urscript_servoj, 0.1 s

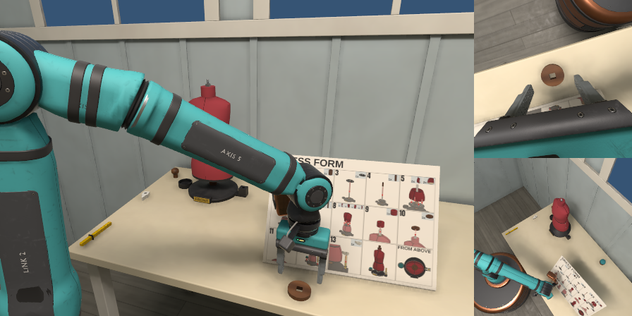R joints 81 -1 122 0 58 -54, 140 -524 61, 0 0 -100, 47 89 0, 80. Base. Camera -418 -327 582, 92 -9 -37, -10 -99 -2
servoj([1.4207, -0.0131, 2.1354, -0.0009, 1.0193, -0.9362])
rq_move(69)
set_base([0.000, 0.000, 0.0000])

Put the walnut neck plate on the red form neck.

servoj([1.4230, -0.0112, 2.1372, -0.0036, 1.0138, -0.9359])
